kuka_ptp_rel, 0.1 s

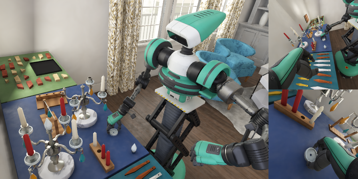R joints -4 23 -30 117 -11 -74 50, 392 -141 15, 0 0 -100, 98 -21 0, 33, tips 15 13 124, 15 78 125, 6 44 71, -10 40 63, -21 39 57. L joints 56 77 -36 78 123 -102 -54, 399 422 348, -23 -17 -96, -40 91 -6, 14, tips 16 -26 124, 15 -67 125, 6 -43 74, -10 -40 66, -21 -39 59. Torso joints 341. Base. Camera 897 590 891, -56 -64 -52, -78 62 9

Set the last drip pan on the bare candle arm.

R: PTP_REL {A1 0.29, A2 -0.05, A3 0.18, A4 0.95, A5 0.33, A6 -1.14, A7 -0.46}
R: GRIP(17.8)
R: SET_little({little_x -0.3, little_y 0.0, little_z -1.2})
L: GRIP(13.3)
